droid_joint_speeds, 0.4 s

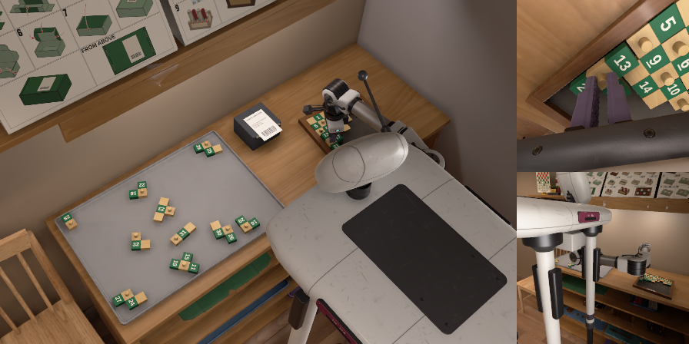R joints 101 95 -88 108 -89 92 -51, 558 -367 55, -3 -7 -100, 85 -53 1, 11. Torso joints 562. Base. Camera -222 616 1593, 44 -37 -82, -62 -78 3

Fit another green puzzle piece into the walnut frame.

[-0.01, -0.03, -0.05, 0.00, -0.05, -0.04, 0.01, 1.00, 0.000, 0.000, 0.000, 0.000]
